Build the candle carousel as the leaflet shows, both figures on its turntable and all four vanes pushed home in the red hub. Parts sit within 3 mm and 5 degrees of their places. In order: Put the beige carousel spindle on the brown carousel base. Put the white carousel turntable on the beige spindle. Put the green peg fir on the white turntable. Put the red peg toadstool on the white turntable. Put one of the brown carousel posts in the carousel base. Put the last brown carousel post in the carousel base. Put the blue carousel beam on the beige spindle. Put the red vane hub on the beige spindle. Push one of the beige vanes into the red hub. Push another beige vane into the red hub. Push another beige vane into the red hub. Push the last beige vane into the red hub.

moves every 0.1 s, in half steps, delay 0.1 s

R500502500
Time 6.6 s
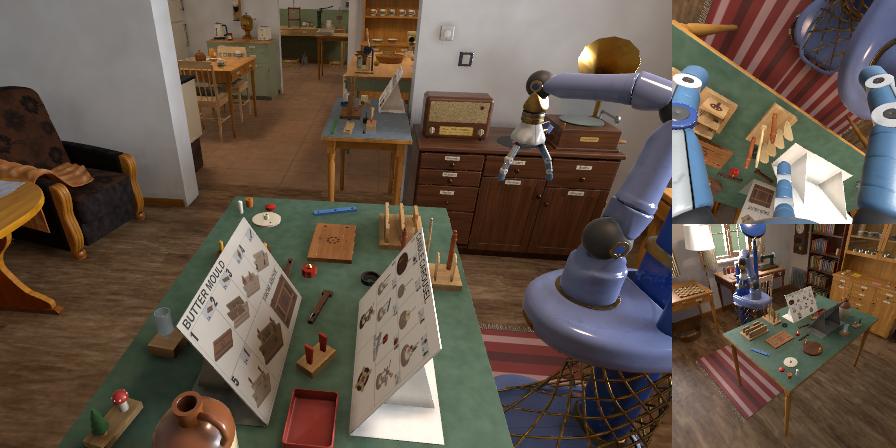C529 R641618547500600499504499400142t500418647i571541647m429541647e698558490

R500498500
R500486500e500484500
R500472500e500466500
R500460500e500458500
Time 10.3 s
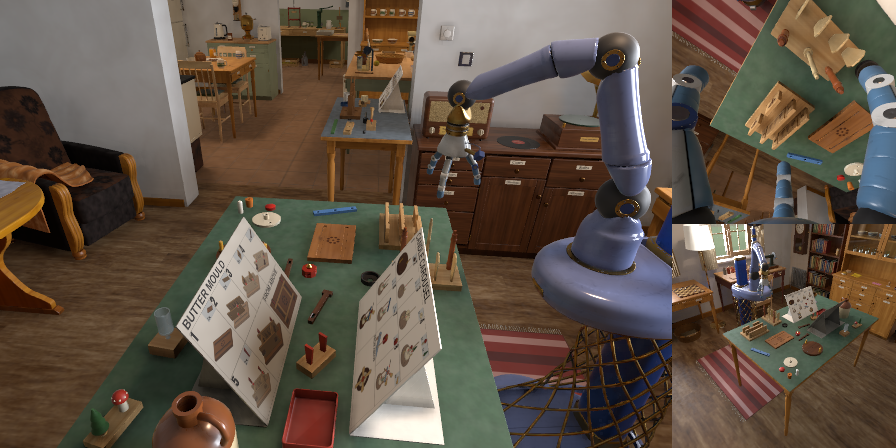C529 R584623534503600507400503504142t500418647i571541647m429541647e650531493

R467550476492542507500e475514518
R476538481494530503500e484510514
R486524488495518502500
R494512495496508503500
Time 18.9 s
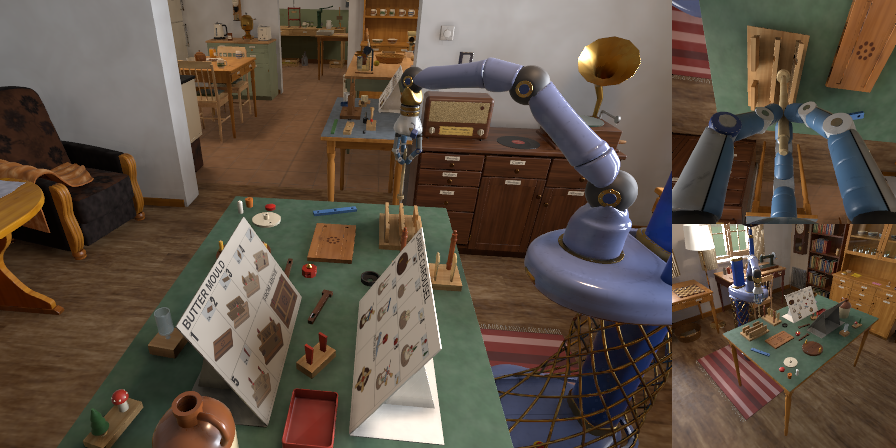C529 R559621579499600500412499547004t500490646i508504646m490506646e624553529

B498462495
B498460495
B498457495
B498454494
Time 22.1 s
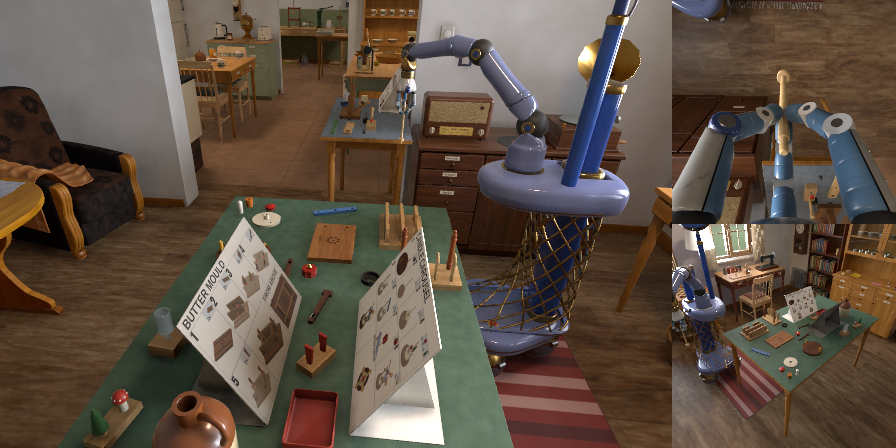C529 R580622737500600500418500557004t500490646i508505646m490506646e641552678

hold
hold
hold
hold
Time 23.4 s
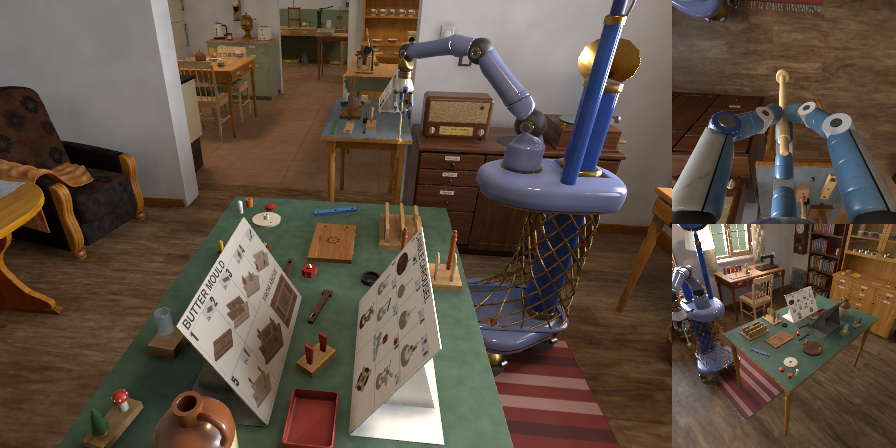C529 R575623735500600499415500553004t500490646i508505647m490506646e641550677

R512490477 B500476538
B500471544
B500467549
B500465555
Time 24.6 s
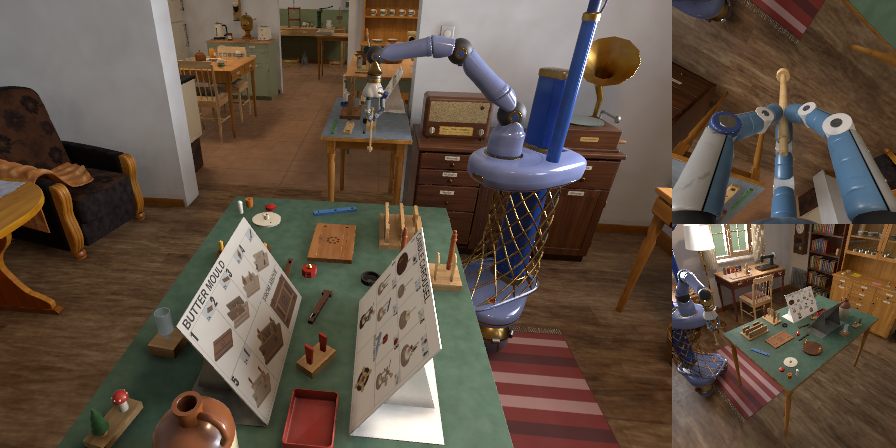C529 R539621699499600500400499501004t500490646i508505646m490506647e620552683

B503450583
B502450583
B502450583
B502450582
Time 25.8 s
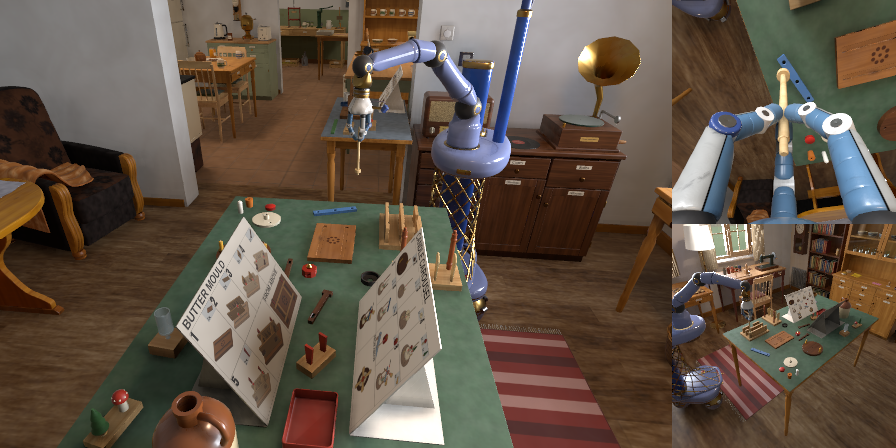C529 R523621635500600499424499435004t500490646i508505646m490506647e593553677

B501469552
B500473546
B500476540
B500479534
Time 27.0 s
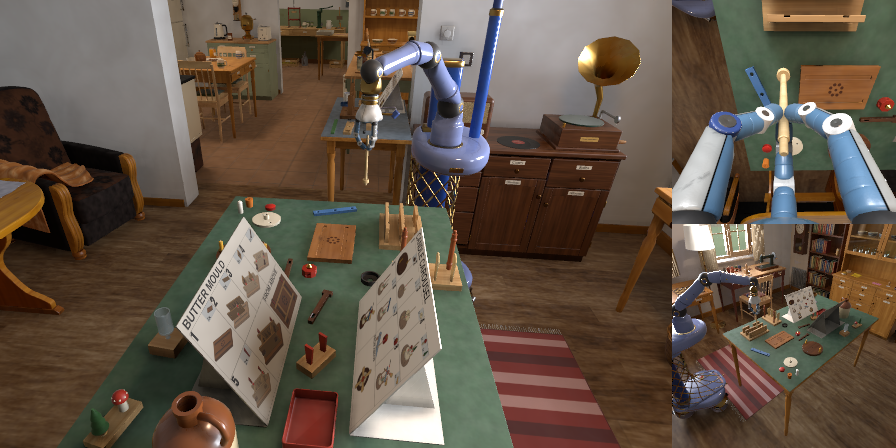C529 R529621612500600499442499419004t500490646i508505646m490506647e586553670

B500495500
B500493500
B500490500
B500486500
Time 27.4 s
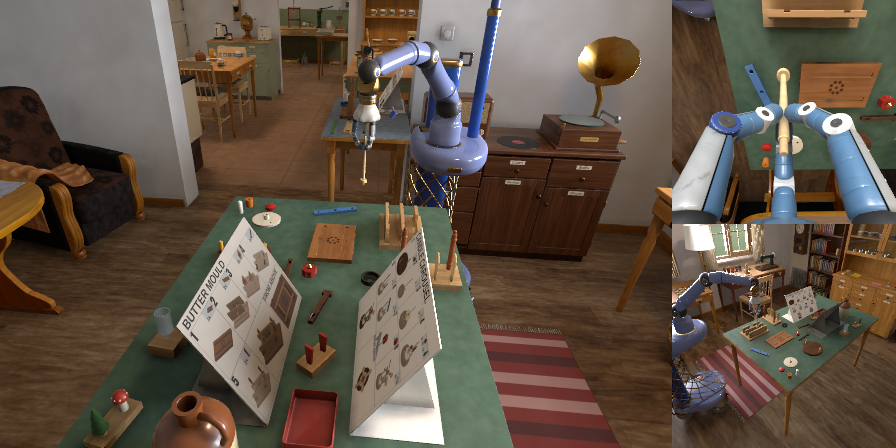C529 R527621612500600499442499419004t500490646i508505646m490506647e584553671

B500482500
B500479500
B500477500
B500474500
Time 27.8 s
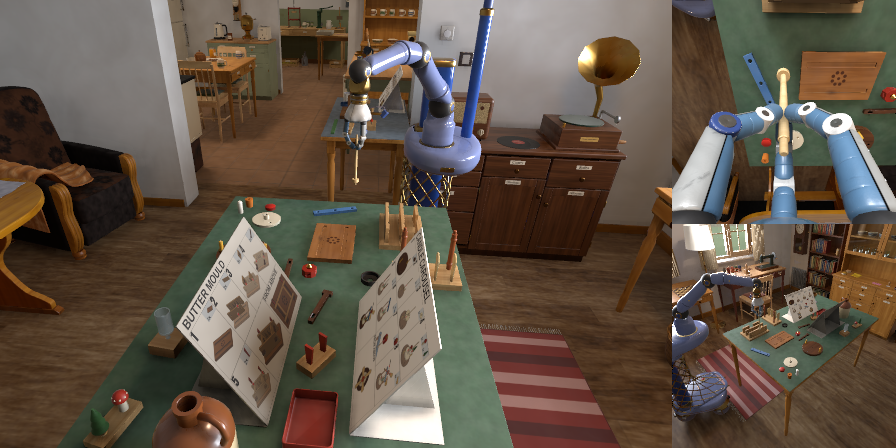C529 R518621613500600499442499419004t500490646i508505646m490506647e576553671

B500470499
B499467499
B499465500
B500463500
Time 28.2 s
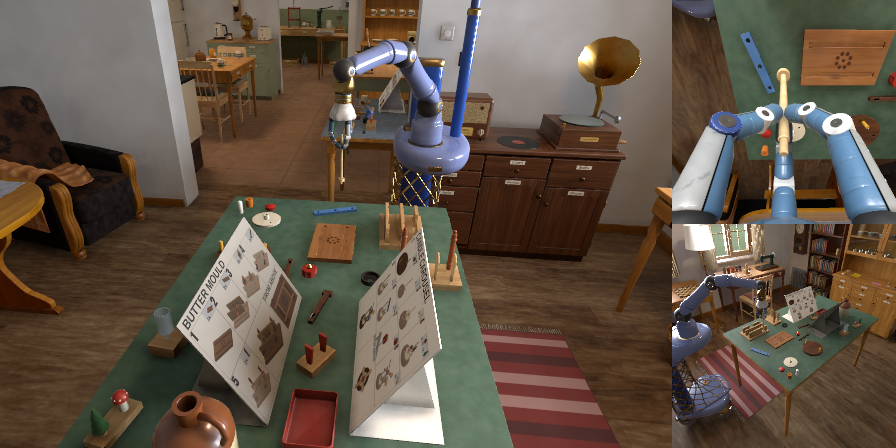C529 R505621615500600499442499419004t500490646i508505646m490506647e563553673

Rt499509495m514493492 B500460500
B500458500
B500455500
B500454500
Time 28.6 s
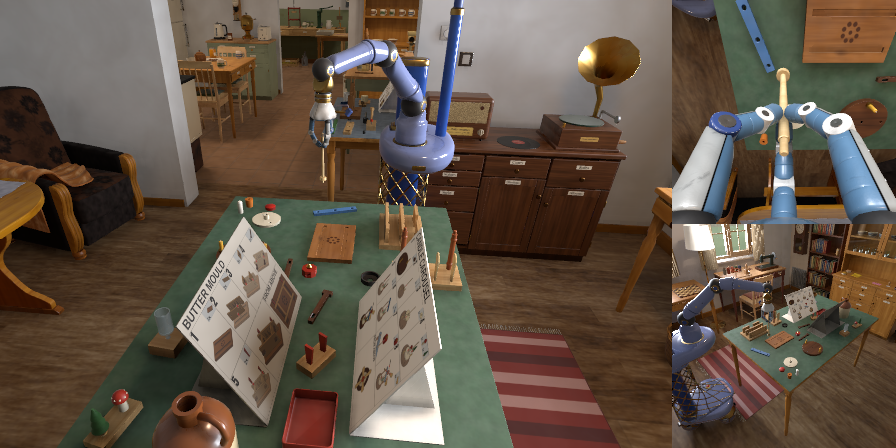C529 R487621617500600499442499419004t500490646i508505646m490506646e546553675

B500452500
B499450499
B499448499
B500447500
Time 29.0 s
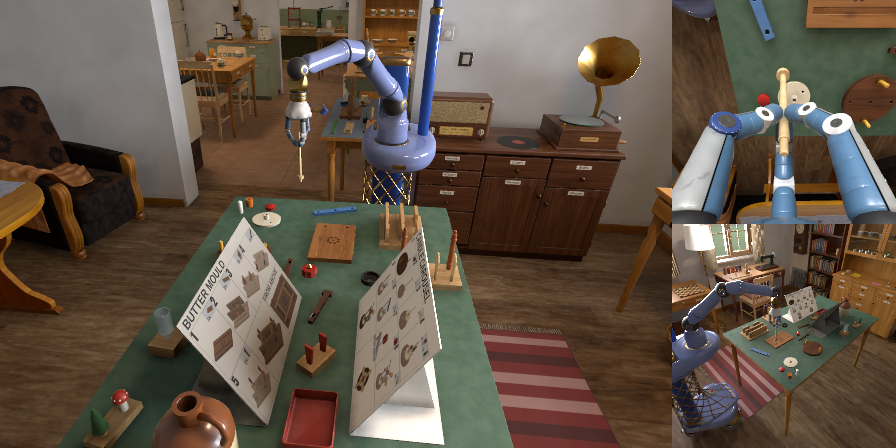C529 R465621619500600499442499419004t500490646i508505646m490506646e525553677

B500445500
B500444500
B500444500
B499443499
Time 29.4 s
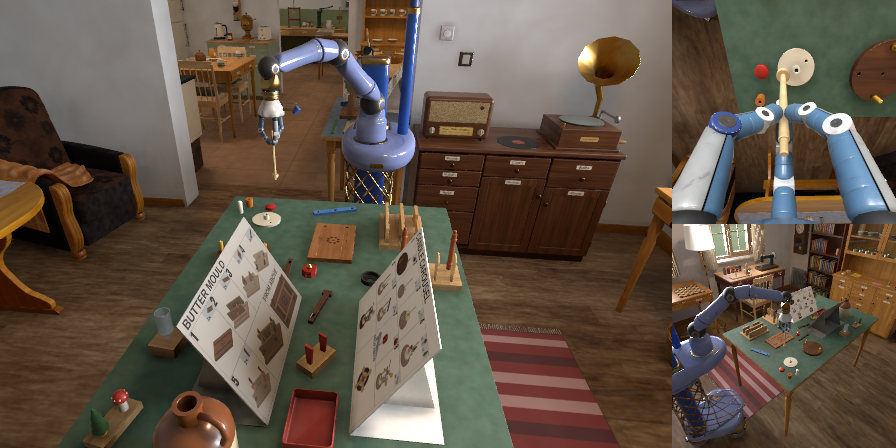C529 R441621622500600499442499419004t500490646i508505646m490506646e501553680

B499442499
B500442500
B500442500
B500442500
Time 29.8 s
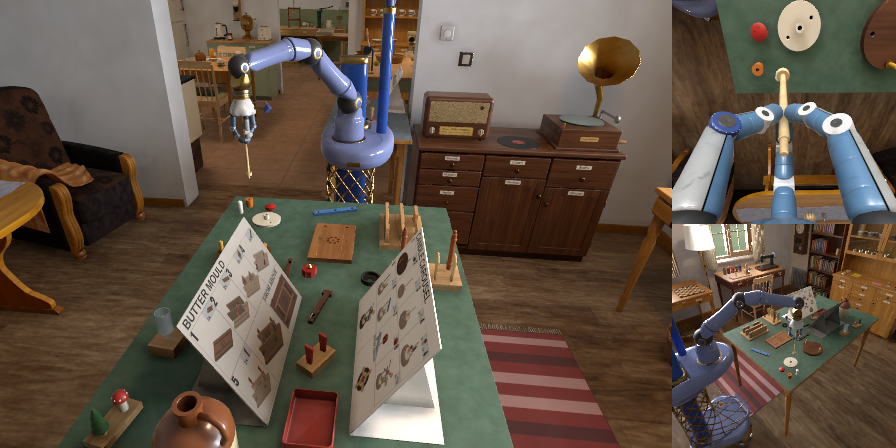C529 R418621625500600499442499419004t500490646i508505646m490506646e475553683

B500442500
B499442499
B499443499
Rt499509495m515492491 B500444500
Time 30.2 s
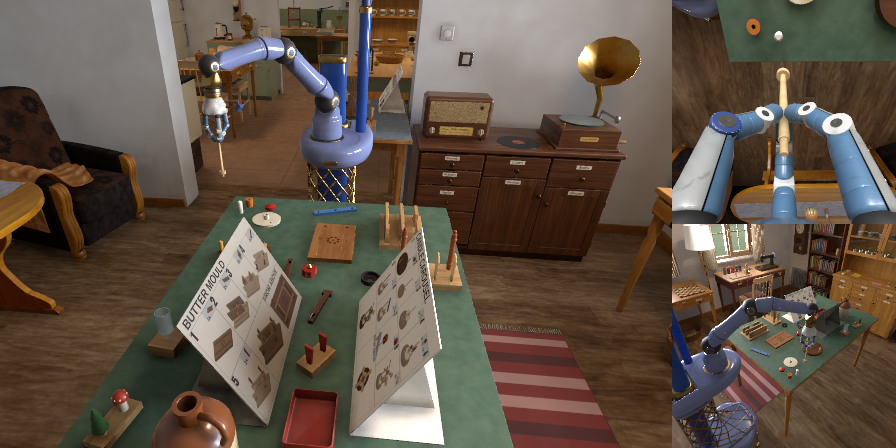C529 R389621628500600499441499419004t500490646i508505646m490506646e450553686

Rt499509495i487493492 B500444500
Rt499509495 B500445500
Rt499509495 B500447500
Rt499509495 B499449499
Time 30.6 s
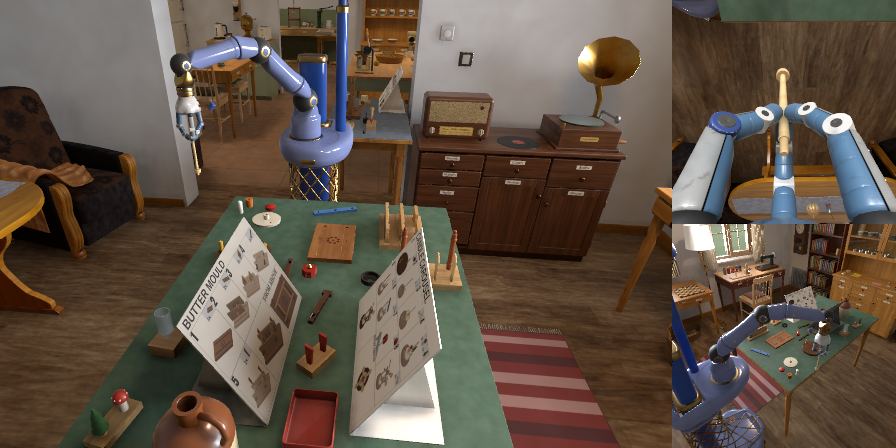C529 R368621630500600499441499419004t500490646i508505646m490506646e425553688

Rt499509495 B499450499
Rt499509495 B500451500
Rt499509495 B500453500
Rt499509495 B500456500
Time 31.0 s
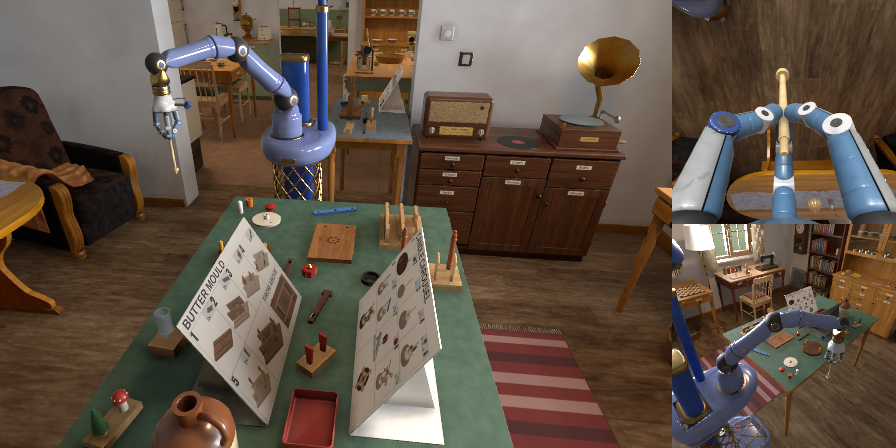C529 R343621633500600499441499419004t500490646i508505646m490506646e403553691

Rt499509495 B500458500
Rt499509495 B500460500
Rt499509495 B500462500
Rt499509495 B500465500
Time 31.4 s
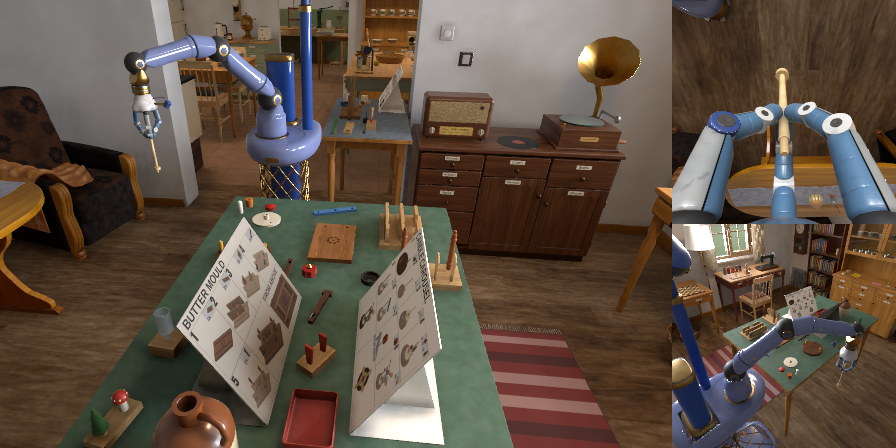C529 R325621635500600499441499419004t500490646i508504646m490506646e384553693

Rt499509496 B499468499
Rt499509496 B499471499
Rt499509496 B500474500
Rt499509495 B500477500
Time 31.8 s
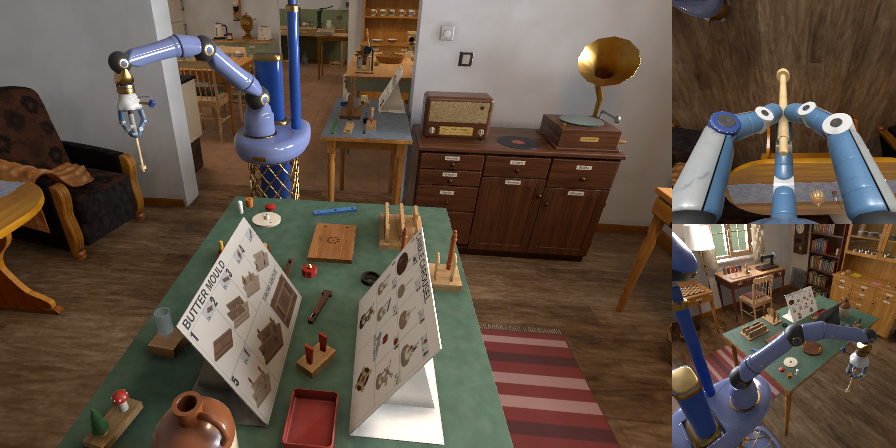C529 R311621637500600499441499419004t500490646i508504646m490506646e370553695

Rt499509495 B500479500
Rt499509495 B500482500
Rt499509495 B500486500
Rt499509495 B500489500
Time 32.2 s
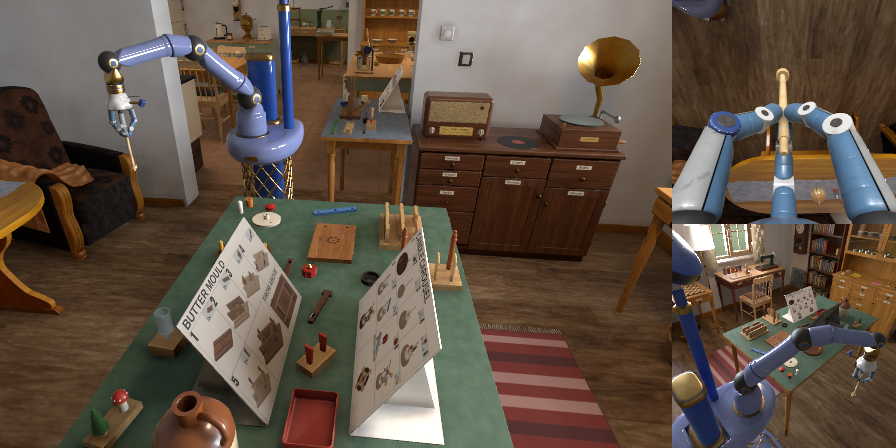C529 R302621638500600499441499419004t500490646i508504646m490506646e360553696

Rt499509495 B500492500
Rt499509495 B500495500
Rt499509495
Rt499509496
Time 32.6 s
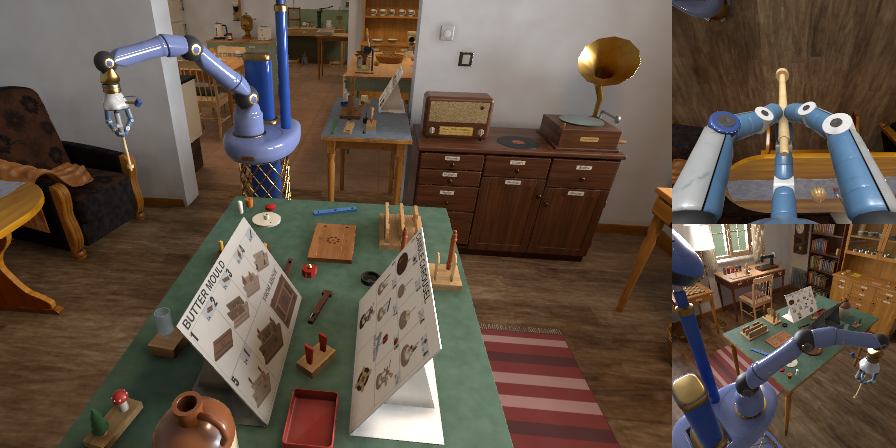C529 R299621638500600499441499419004t500490646i508504646m490506646e357553696

Rt499509496
Rt499509496
Rt499509495
Rt499509495
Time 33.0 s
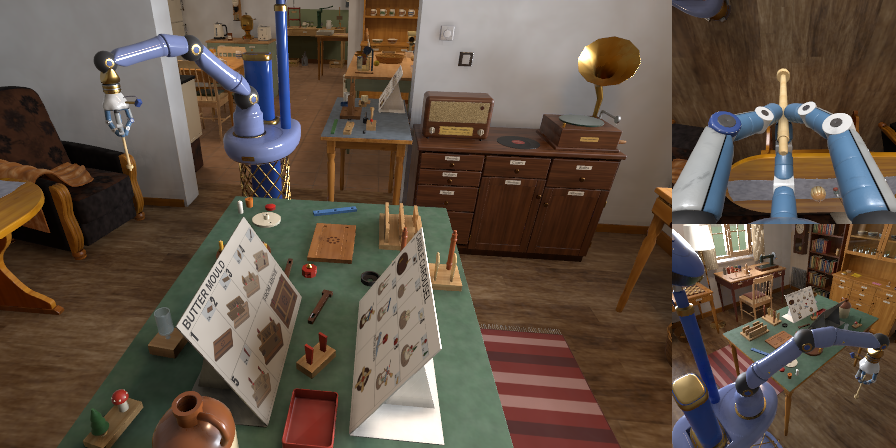C529 R299621638500600499441499419004t500490646i508504646m490506646e357553696

Rt499509495
Rt499509495
Rt499509495
Rt499509495
Rt499509496
Rt499509496 B500497504
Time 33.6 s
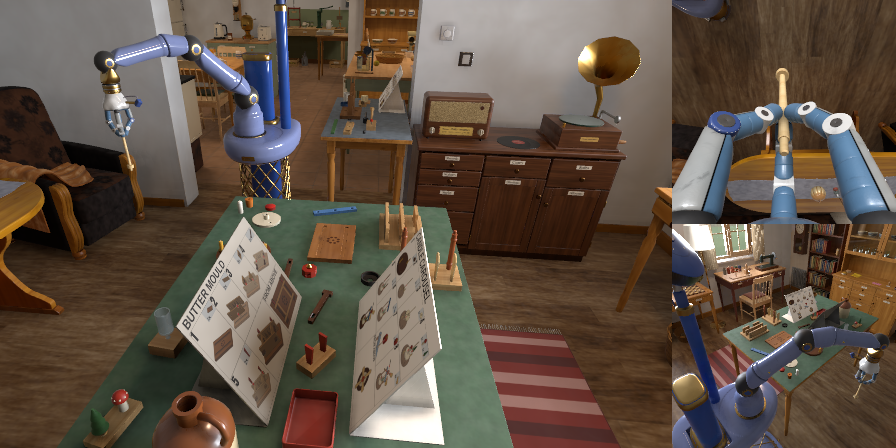C529 R299621638500600499441499419004t500490646i508504646m490506646e357553696

Rt499509496 B500493511
Rt499509495 B500489518
Rt499509495 B500485524
Rt498509495 B501481531
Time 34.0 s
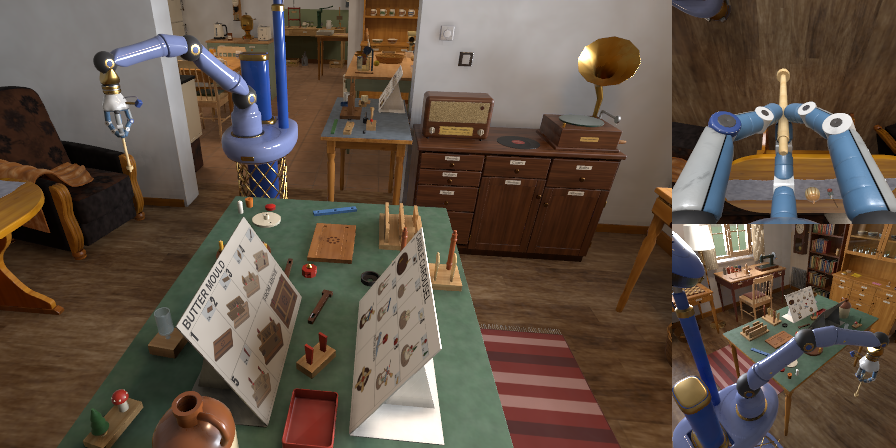C529 R301621635500600499445499417004t500490646i508504646m490506646e356553695

Rt498509495 B501478537
Rt498509495 B501474543
Rt498509495 B501470549
Rt498509496 B502467554
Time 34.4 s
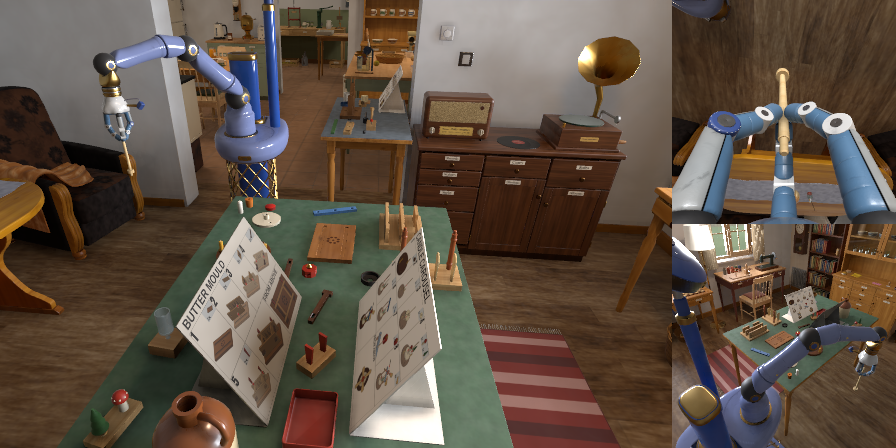C529 R306621624500600499455499411004t500490646i508504646m490506646e353553691

Rt498509496 B502464559
Rt498509496 B502461564
Rt498509495 B503458568
Rt498509495 B503456571
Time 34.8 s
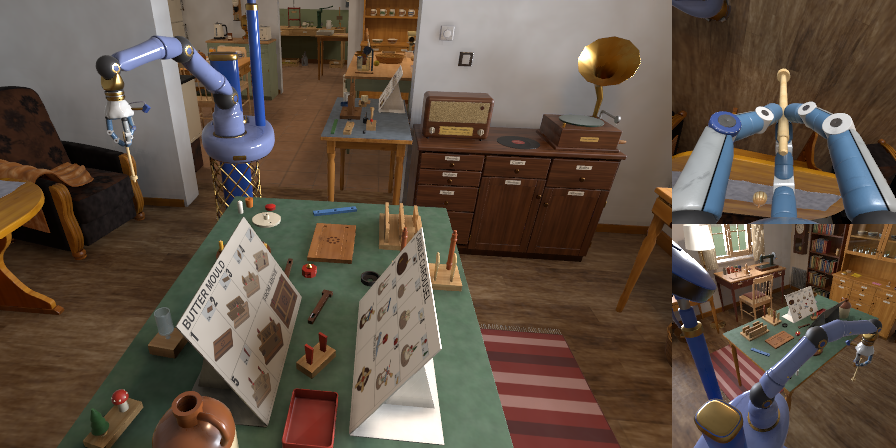C529 R316621610500600499472499404004t500490646i508504646m490506646e350553685

Rt498509495 B503454575
Rt498509495 B503453577
Rt498509495 B504451580
Rt498509495 B504450582
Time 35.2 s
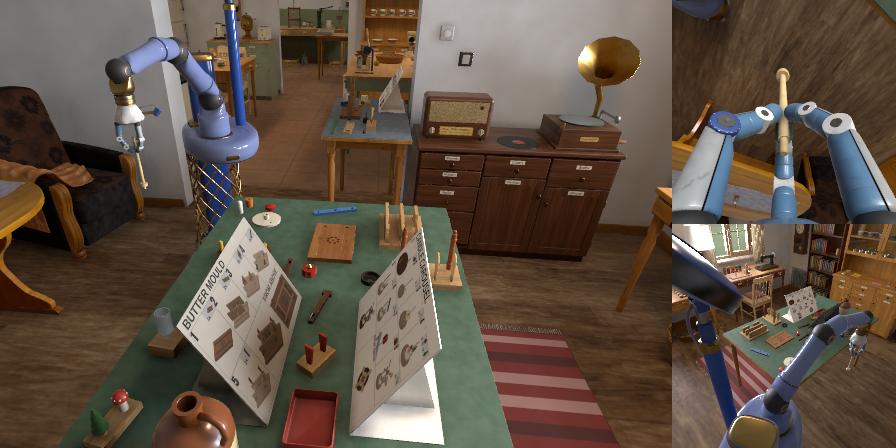C529 R332621594500600499495499400004t500490646i508504646m490506646e348553675

Rt498509496 B504450582
Rt498509496 B504449582
Rt498509496 B504449583
Rt498509495 B504450583
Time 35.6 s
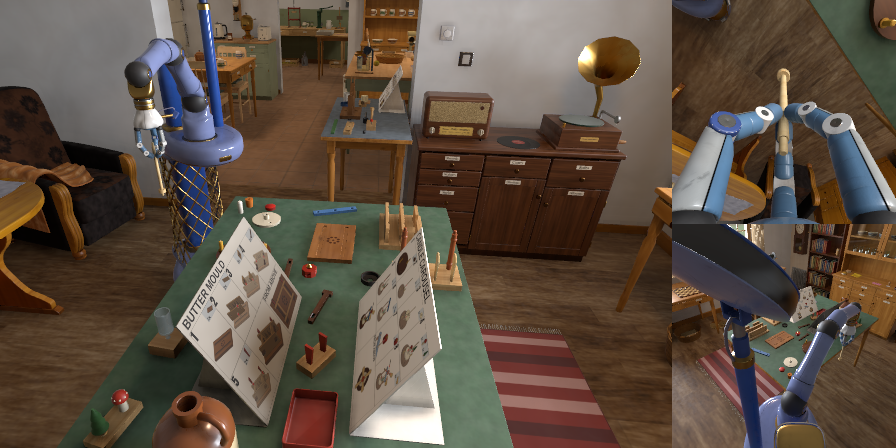C529 R353621582500600499521499402004t500490646i508504646m490506646e348553664

Rt498509495 B504450582
Rt498509495i487494492 B503451580
Rt498509495 B503453577
Rt498509495 B503454575
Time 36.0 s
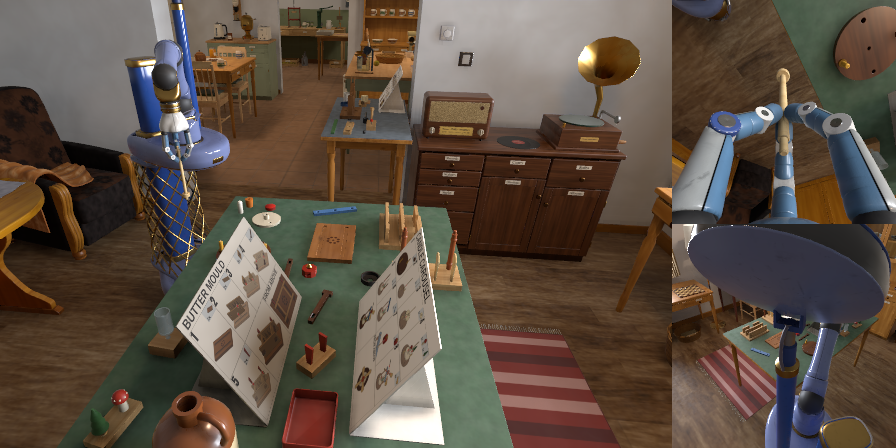C529 R376621575500600499544499410004t500490646i508504646m490506646e351553654

Rt498509496 B503457571
Rt498509496 B503459567
Rt498509496i487493492 B503461563
Rt498509495 B502464559
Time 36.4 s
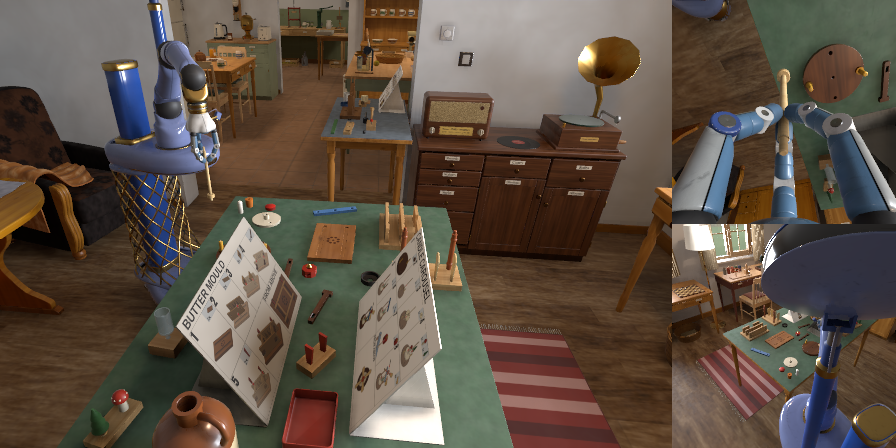C529 R394621575501600500561499420004t500490646i508505646m490506646e355553646

Rt498509495 B501467553
Rt498509495 B501470548
Rt498509495 B501474542
Rt498509495 B501478536
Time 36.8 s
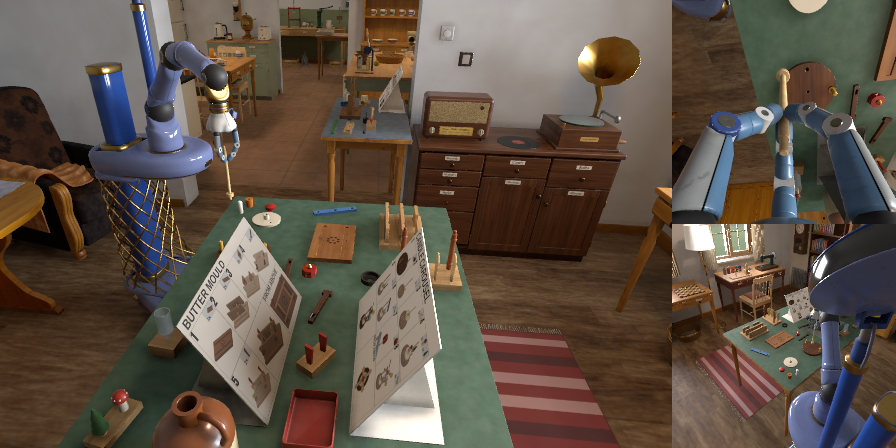C529 R412621577501600500574499433004t500490646i508504646m490506646e360553641

Rt498509495 B501482530
Rt498509496 B500486524
Rt498509496 B500489517
Rt498509496 B500493510
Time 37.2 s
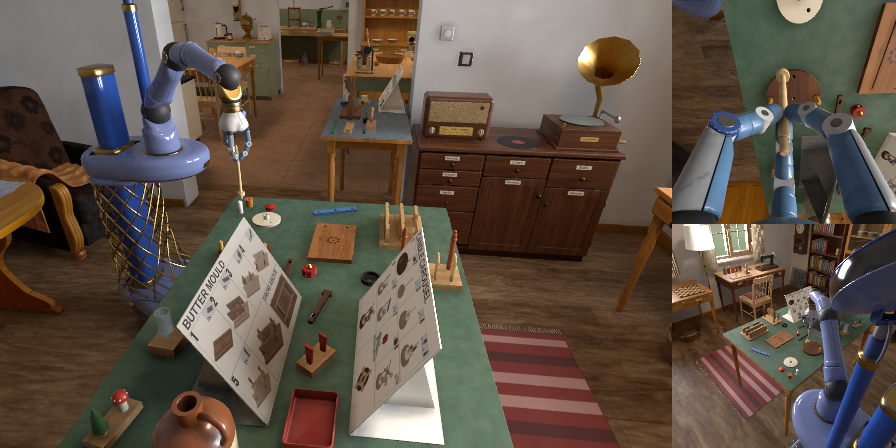C529 R420621579501600500580499440004t500490646i508504646m490506646e363553638

Rt498509495
Rt498509495
Rt498509495
Rt498509495
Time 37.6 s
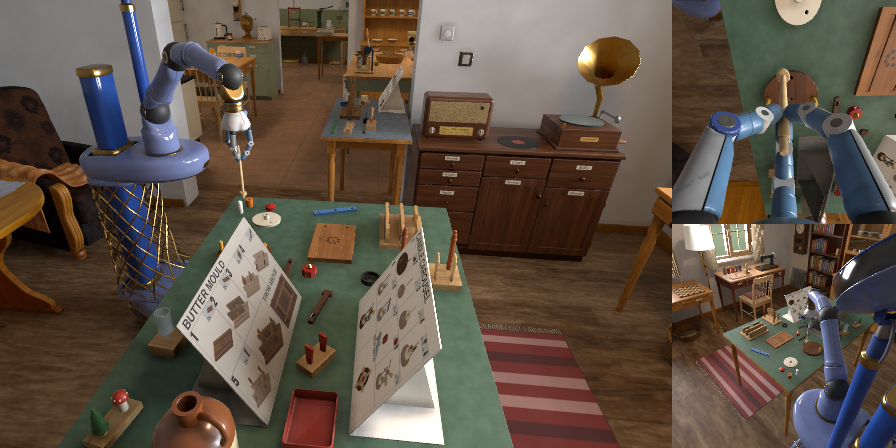C529 R421621580501600500580499441004t500490646i508504646m490506646e363553637

Rt498509495
Rt498509495
Rt498509496
Rt498509496
Rt498509496
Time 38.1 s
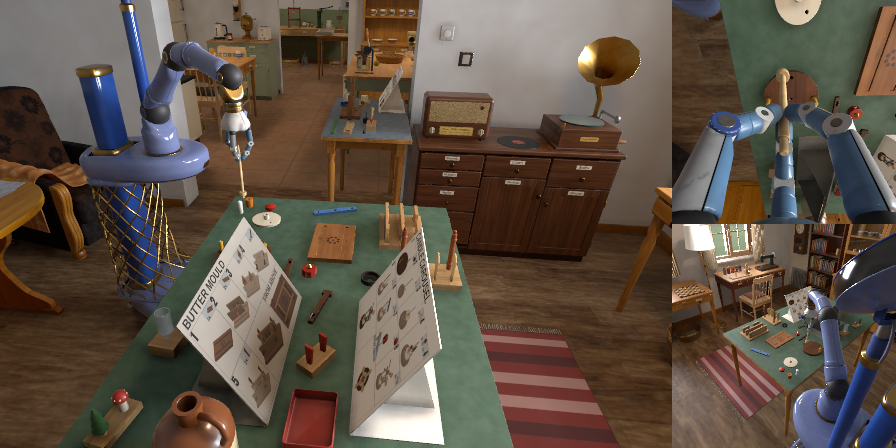C529 R421621580501600500580499440004t500489646i508504646m490506646e363553637

Rt498509495
Rt498509495 B500499500
Rt498509495 B500493501
Rt498509495 B499482503
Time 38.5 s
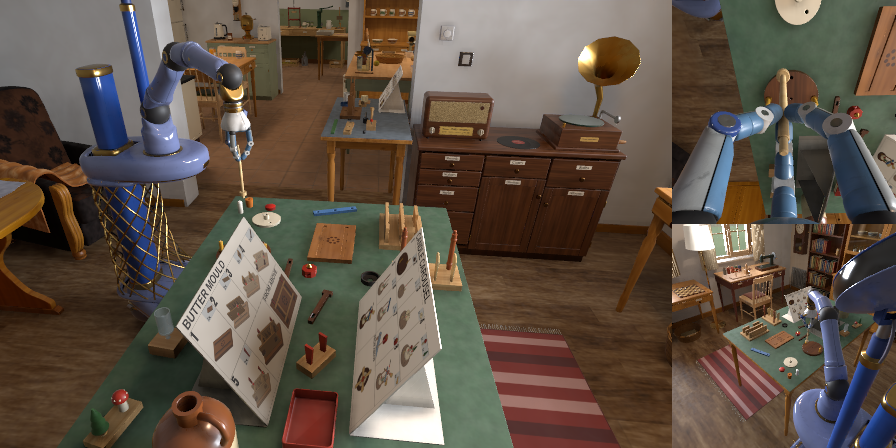C529 R421621579501600500580499440004t500490646i508504646m490506646e363553637

Rt498509495 B499471505
Rt498509495 B499463507
Rt498509496 B499459507
Rt498509496 B499458507
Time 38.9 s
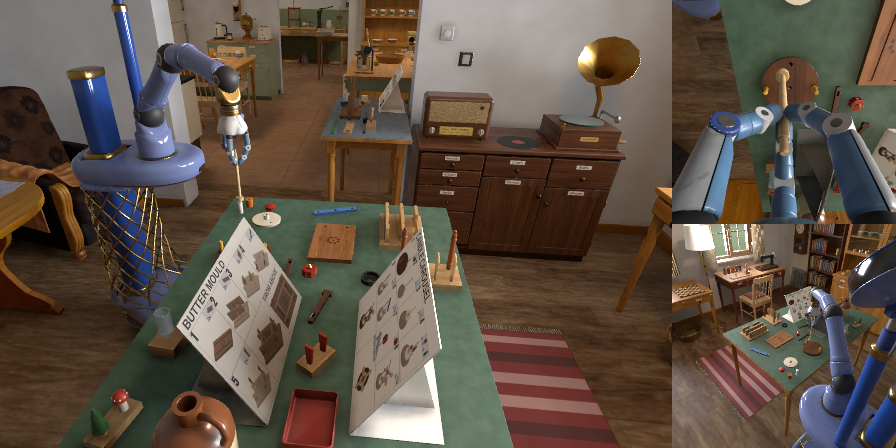C529 R421621568501600500581499442004t500490646i508504646m490506646e362553627

Rt498509496i487494492 B499461507
Rt498509495 B499467506
Rt498509495 B499477504
Rt498509495 B499489502
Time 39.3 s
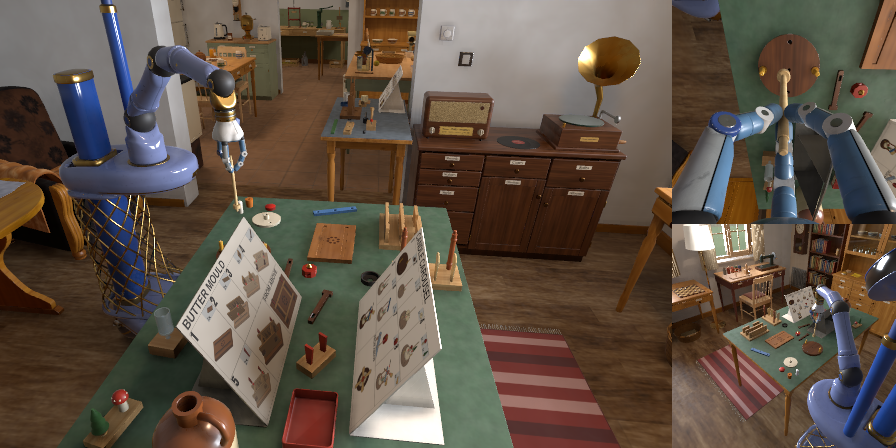C529 R420621555501600500582499443004t500490646i508504646m490506646e361553611

Rt498509496
Rt498509496
Rt498509495
Rt498509495
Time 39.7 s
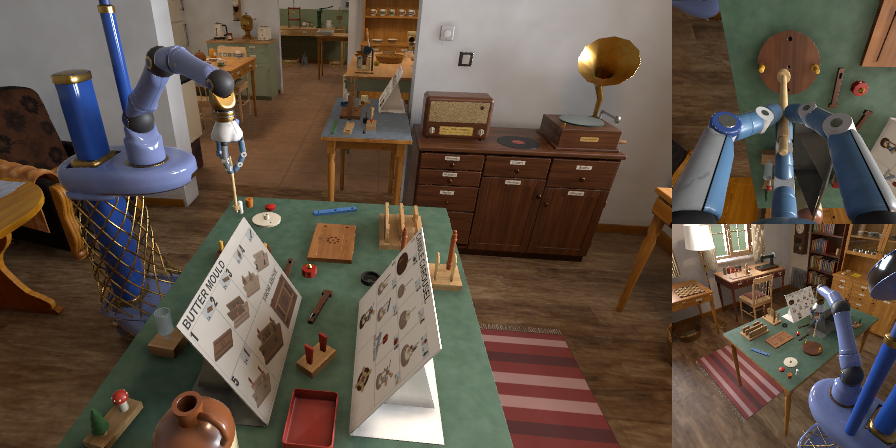C529 R420621553501600500583499444004t500490646i508505646m490506646e361553609

Rt498509495
Rt498509496
Rt498509496
Rt498509496
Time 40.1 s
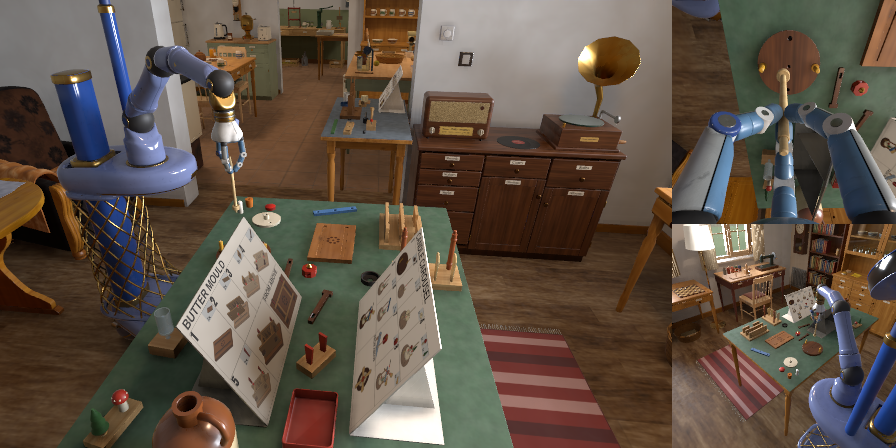C529 R420621553501600500583499444004t500490646i508505646m490506646e361553609

Rt498509495
R500500500t498509495
R502516496t498509495
R505536491t498509496
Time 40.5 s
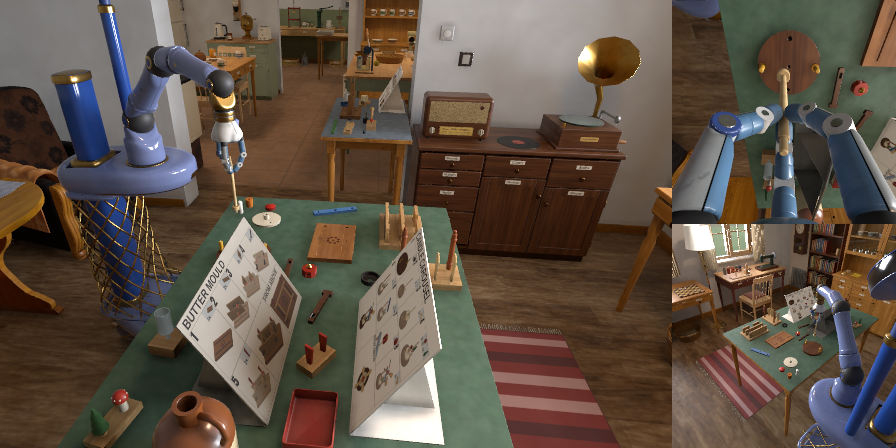C529 R420622553501600500583499444004t500490646i508505646m490506646e361553609

R507560486500502500500t498509496
R510580481t498509495
R513586480500502500500t498509495
R513584480t498509495
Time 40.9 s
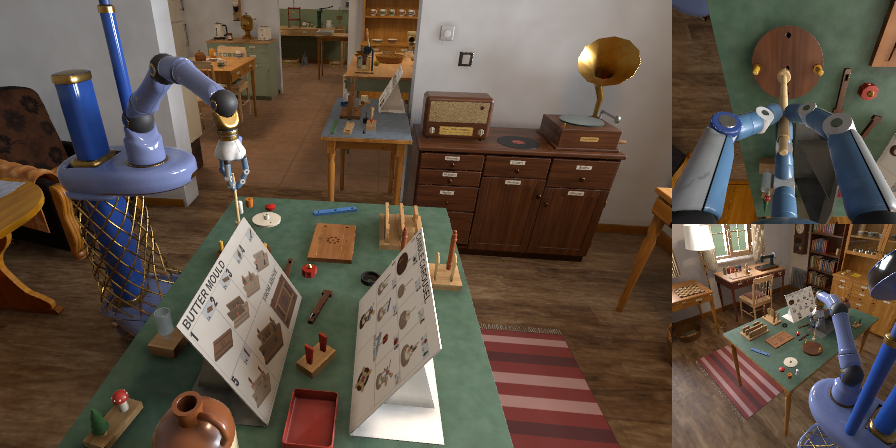C529 R422636550500600500582500443004t500490646i508505646m490506646e364558606

R509570482t498509496i487493492m514493492
R506550488t498509496
R503526495t498509495m514492491
Rt498509495
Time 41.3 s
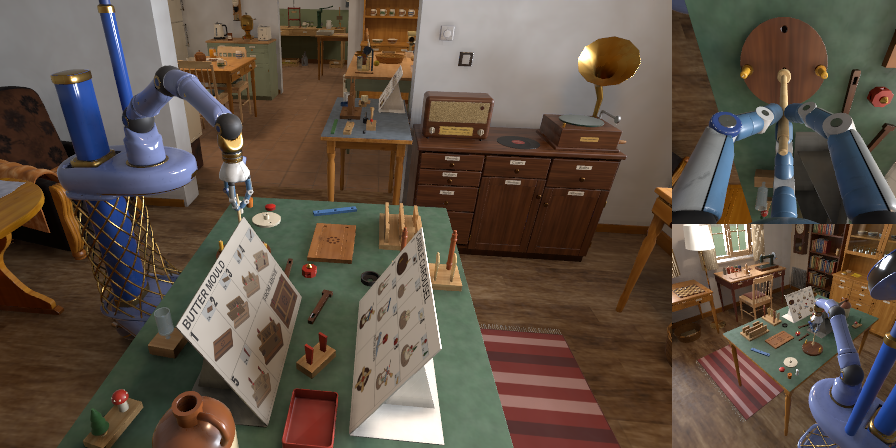C529 R424650546500600500582500442004t500490646i508504646m490506646e368567601

Rt498509495
Rt498509495m514493492
Rt498509495
Rt498509495
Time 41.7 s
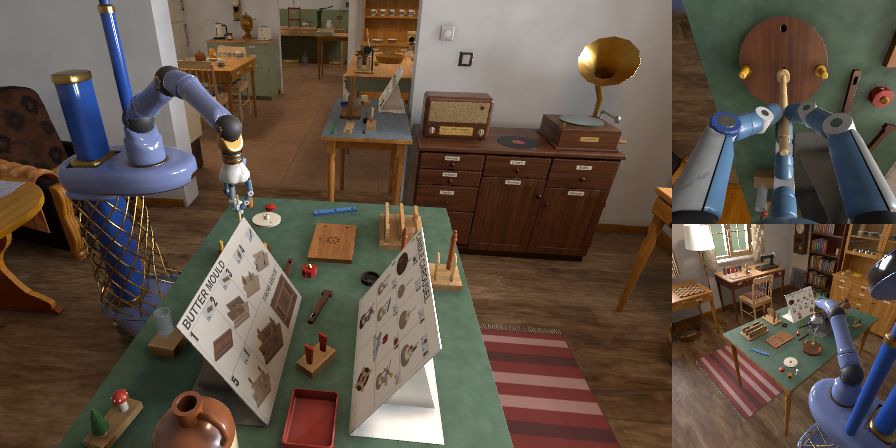C529 R424651546500600500582500442004t500490646i508504646m490505646e368567601

R500498500t498509495
R500496500t498509496
Rt498509496
Rt498509496
Rt498510495
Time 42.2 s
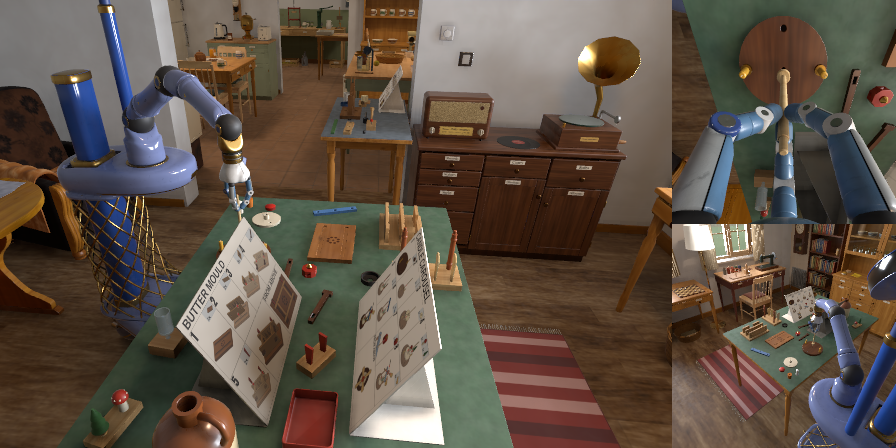C529 R424650546500600500582500442004t500489646i508504646m490506646e368567601

Rt498510495
R500504500502500501500t498509495
R500518500t498509495
R501528498502500501500t498509495
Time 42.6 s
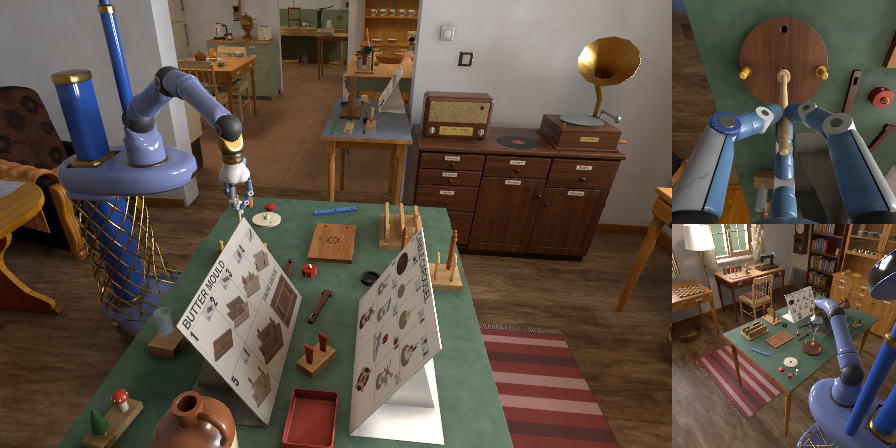C529 R424651546500600501582500442004t500490646i508504646m490506646e368567601

R500522500t498509495
R500514500t498509495
R499512502t498509495
R500512500t498509496
